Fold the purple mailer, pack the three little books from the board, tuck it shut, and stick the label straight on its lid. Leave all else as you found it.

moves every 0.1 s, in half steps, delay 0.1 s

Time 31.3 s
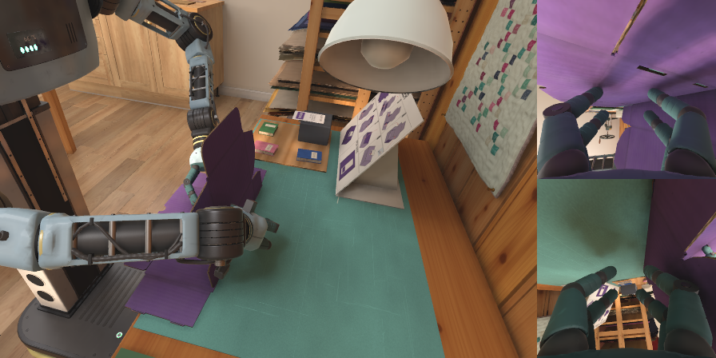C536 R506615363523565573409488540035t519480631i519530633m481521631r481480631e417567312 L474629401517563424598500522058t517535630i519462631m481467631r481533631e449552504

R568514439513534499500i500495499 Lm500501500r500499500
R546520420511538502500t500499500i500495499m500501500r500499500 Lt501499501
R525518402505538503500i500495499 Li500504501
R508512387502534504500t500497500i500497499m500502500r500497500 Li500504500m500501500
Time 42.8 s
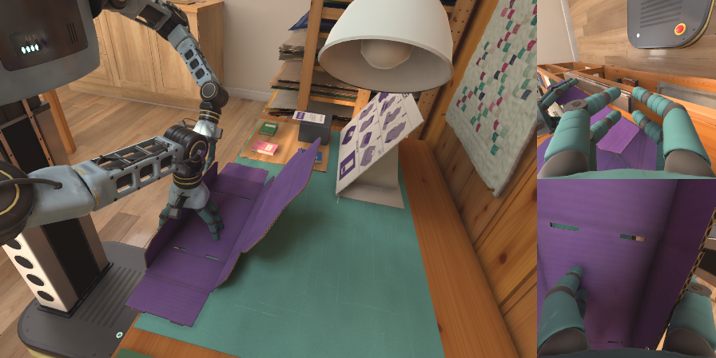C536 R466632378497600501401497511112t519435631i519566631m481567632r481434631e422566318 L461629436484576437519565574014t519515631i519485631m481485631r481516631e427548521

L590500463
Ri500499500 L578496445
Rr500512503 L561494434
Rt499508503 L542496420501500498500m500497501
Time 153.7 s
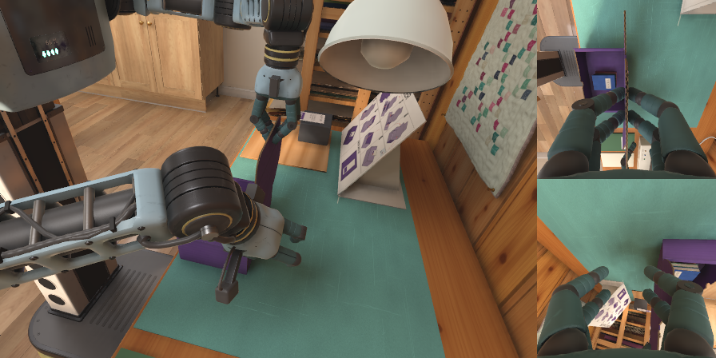C536 R511591329537581545409522537045t518469631i519531631m481531631r481469631e416557291 L511571385500600500597500476000t518506630i519493630m481493631r481506631e484526456

R444504517503500499500t500499500i500501500m500501500r500499500
R427514529
R426522541506500499500t500497500i500503500m500503500r500498500
R441530555511500498500t500498500m500505500r500498500
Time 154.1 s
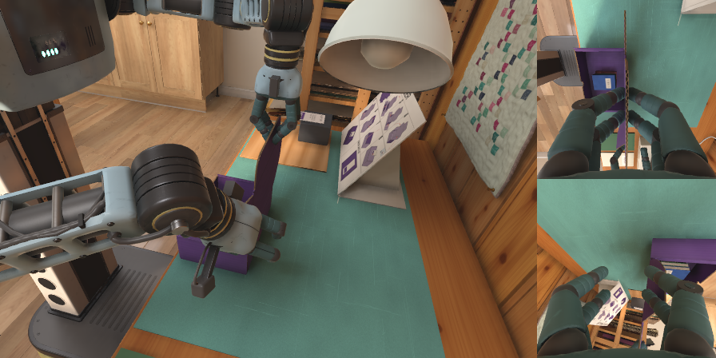C536 R502593332538581545410522537047t518469631i519531631m481530631r481469631e409557289 L511571385500600500597500476000t518506630i519493630m481493631r481506631e484526456

R462536566517500496500t501500500i500501500m500504500r500499500
R487538577520496499500t500501500
R502536582522494500500m500501500
R510526570518494502500t500506499i500491499m500492499r500509499
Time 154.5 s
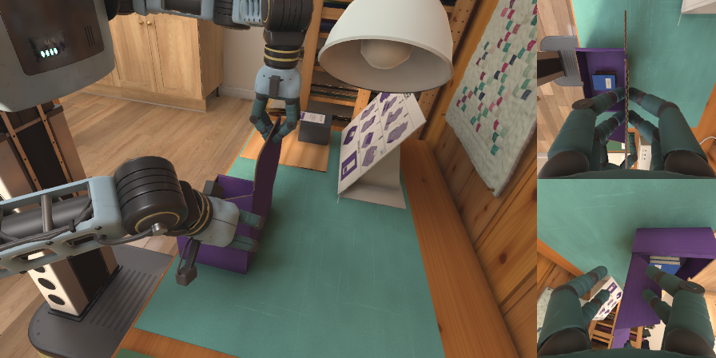C536 R497599343539576553410520538049t519468631i519533631m481530631r481468631e403560289 L511571385500600500597500476000t518506630i519493630m481493631r481506631e484526456

R513516554513496501500t500512497i500481496m500481496r500519496
R511508535508496503500t500519495i500472491m500472491r500529491
R512506526506498502500t500518495i500474491m500473491r500526491
R508504521503498502500t500513497i500482494
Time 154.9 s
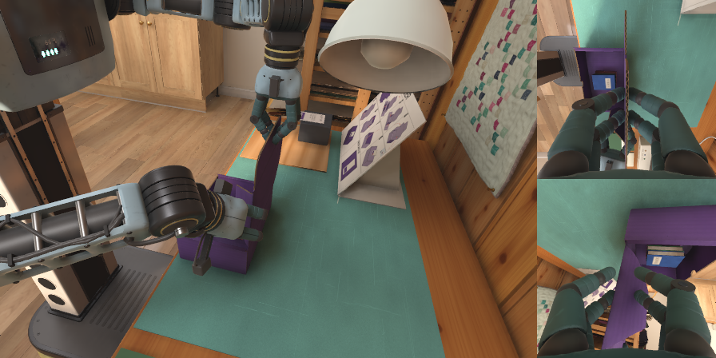C536 R499602352536572560408515537015t519482628i519513626m481514627r481481628e406565294 L511571385500600500597500476000t518506630i519493630m481493631r481506631e484526456

R506504520503498502500t500492504i500511506m500509505r500494503
R504502517t500490505i500518508m500516506r500492504
R505502515502498501500t500493504i500512507m500512506r500492504
R508502510t500503500i500498500m500498500r500503500
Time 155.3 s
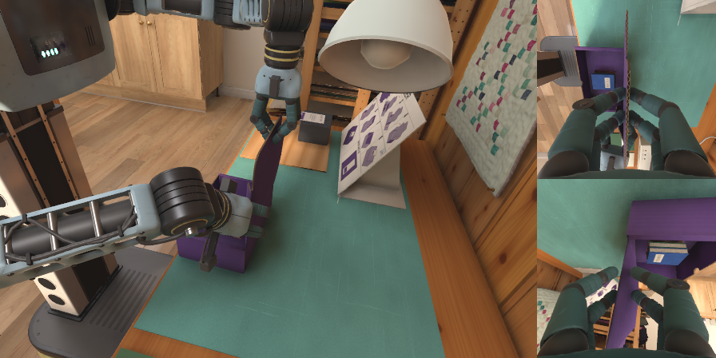C536 R500602355535571562408513537019t519480630i519516629m481517630r481480630e409566296 L511571385500600499597500476000t518507630i519494630m481493631r481506631e484526456

R508502510502498501500t500506499i500491498m500490498r500507498
R506502509i500492498
R506502509t500503499i500495499m500492498r500505499
R505502508t500503499i500496499m500493498r500505499
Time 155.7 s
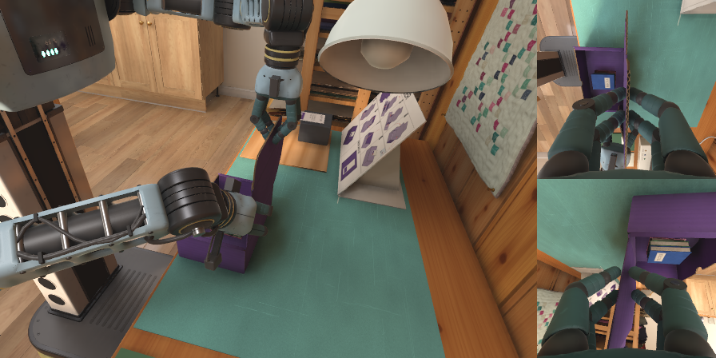C536 R501603356534570563407512536008t519485630i519510629m481513630r481485629e410567297 L512571385500600499597500476000t518507630i519494630m481493631r481506631e484526456

R505502508503500499500t500504499i500495499m500492498r500505499
R506500506t500504499i500494498m500492497r500506498
Rt500504499i500494498m500492497r500507498
R504500505500500500500t500504499i500493498m500491497r500508498
